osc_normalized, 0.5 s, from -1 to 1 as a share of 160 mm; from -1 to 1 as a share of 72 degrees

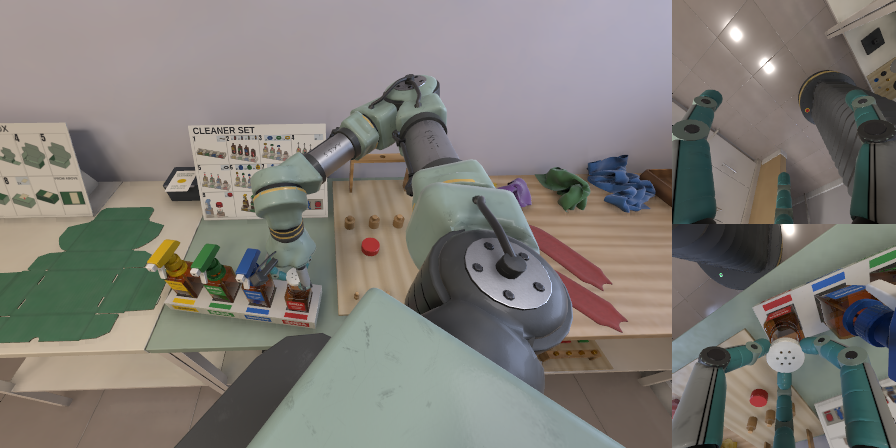R 331 -254 152, 0 -1 -100, 93 -36 0, 37, tips 0 -26 146, 25 14 146, -22 13 146. L 304 430 348, 0 0 -100, 50 -87 0, 142, tips 0 82 147, 71 -41 147, -71 -41 147. Base. Head -52 47. Camera 73 -61 657, 41 -54 -74, -79 -61 0

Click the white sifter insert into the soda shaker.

[-0.001, 0.008, -0.032, -0.001, -0.006, 0.003, 0.68, 0.000, 0.000, 0.000, -0.003, -0.007, -0.006, 0.000, 0.000, 0.000, -0.001, -0.002, 0.001, 0.000, 0.000, 0.000, -1.00, 0.000, 0.000, 0.000, 0.000, 0.000, 0.000, 0.000, 0.000, 0.000, 0.000, 0.000, 0.000, 0.000, 0.000]
